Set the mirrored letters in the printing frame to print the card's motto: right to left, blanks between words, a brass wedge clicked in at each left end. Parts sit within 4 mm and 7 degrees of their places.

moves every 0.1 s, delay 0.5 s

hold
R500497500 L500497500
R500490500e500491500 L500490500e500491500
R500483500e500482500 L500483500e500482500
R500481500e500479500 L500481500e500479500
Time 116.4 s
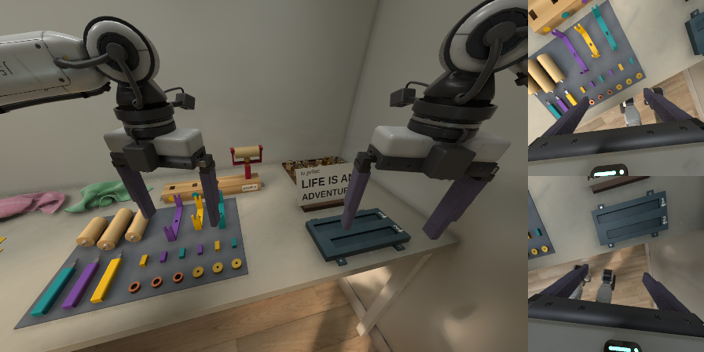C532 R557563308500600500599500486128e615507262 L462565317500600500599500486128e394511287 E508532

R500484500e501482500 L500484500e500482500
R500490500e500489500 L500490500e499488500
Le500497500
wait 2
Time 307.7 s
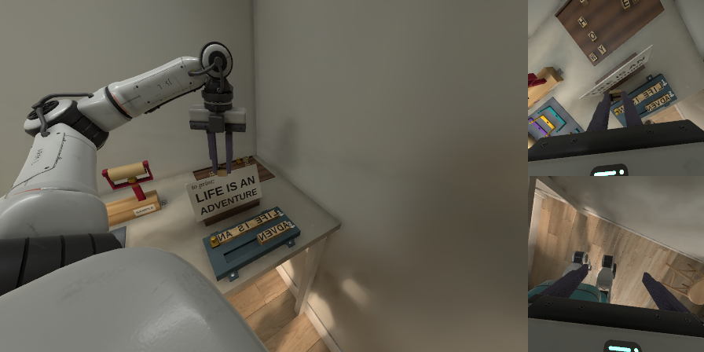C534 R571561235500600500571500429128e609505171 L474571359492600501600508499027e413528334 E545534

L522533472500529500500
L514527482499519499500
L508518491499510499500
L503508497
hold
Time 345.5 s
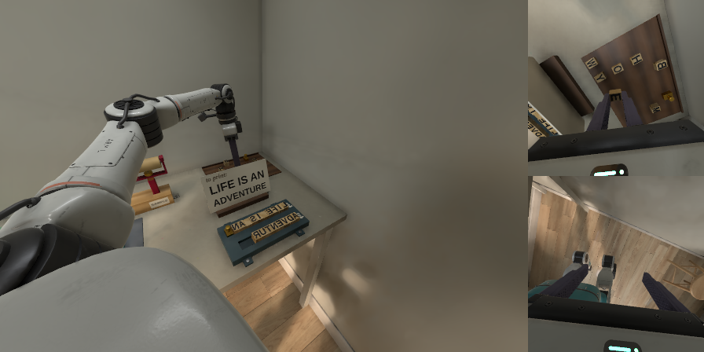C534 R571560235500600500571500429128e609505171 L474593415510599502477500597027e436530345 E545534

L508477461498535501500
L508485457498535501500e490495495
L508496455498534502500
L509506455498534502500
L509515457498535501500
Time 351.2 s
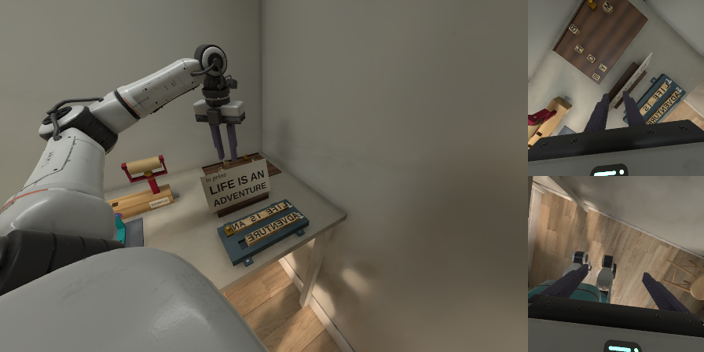C534 R571560235500600500571500429128e609505171 L472570385502599510599500483033e415531336 E545534

L481533547507480502500e524499511
L484530540506483503500
L489526527505488503500
L494517515504493501500
L498507507
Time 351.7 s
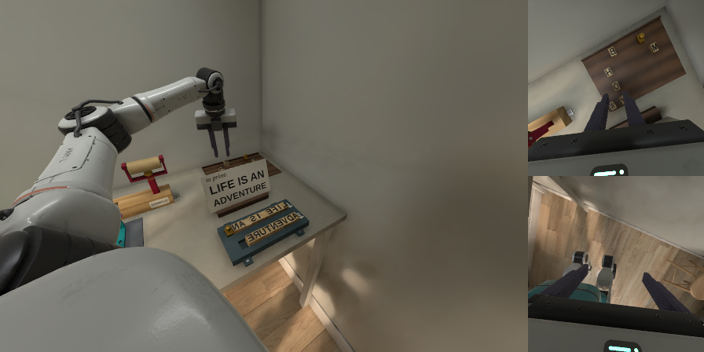C534 R571560235500600500571500429128e609505171 L460583413495598520597500524033e421532339 E545534

hold
hold
hold
L500501500 B504500500
B515500500
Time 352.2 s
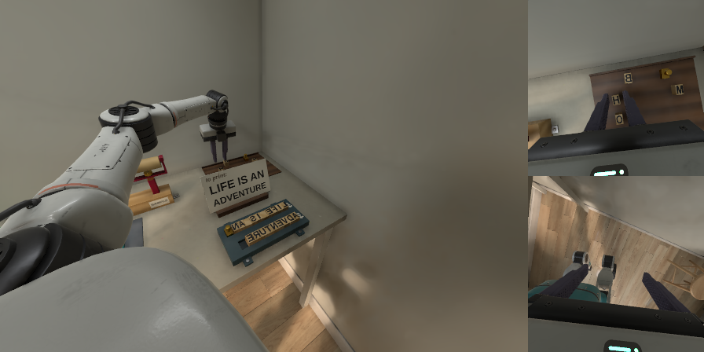C534 R571560235500600500571500429128e608505171 L452596430485596525587501549033e433533344 E545534

B531500500
B544500500
B552500500
B554500500
B550500500
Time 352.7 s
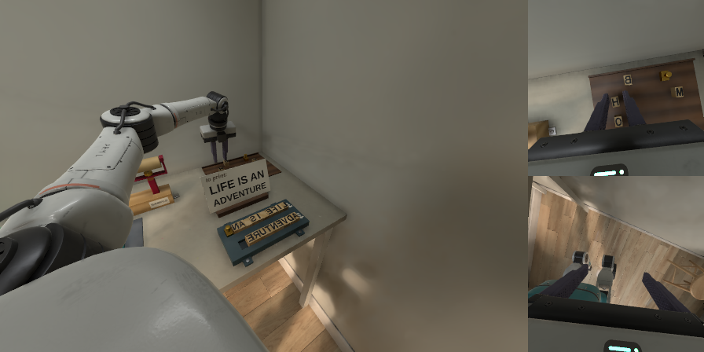C534 R571560235500600500571500429128e609505172 L453597431485595526586499550033e433533344 E545534

B542500499
B529500499
B514500500
L499499499500500500500
hold
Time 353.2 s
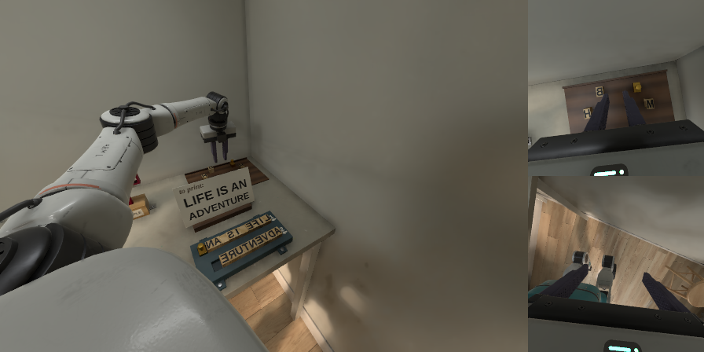C534 R571560235500600500571500429128e611505173 L452597431485595526587500550033e435533346 E545534

hold
hold
hold
L498507499500499500500
L497514497500498500500
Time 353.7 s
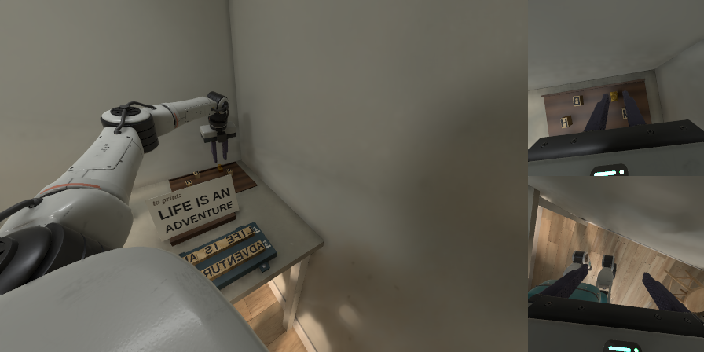C534 R571560235500600500571500429128e609505171 L452597431485595526586500550033e433533344 E545534

L498515498
L499512499
L500508500
L500506500500500500467
L501503500
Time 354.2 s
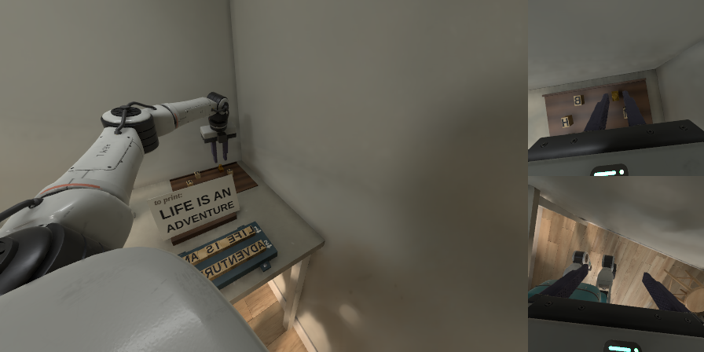C534 R571560235500600500571500429128e609505171 L452599431485595526586500551033e433534344 E545534

hold
hold
hold
hold
hold
